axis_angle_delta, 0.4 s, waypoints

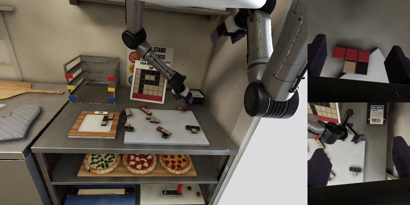R 364 36 471, 39 63 -67, 87 -49 5, 94. L 423 205 82, 60 -7 -79, 11 -98 17, 90. Base. Camera -369 -271 516, 64 60 -47, 72 -69 9

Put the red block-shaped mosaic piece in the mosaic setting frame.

right position: 0.0 0.0 0.0
left position: -0.1 -0.1 -4.5; rotation: -0.05 -0.04 -1.00 0.7
base: 0.0 0.0 0.0
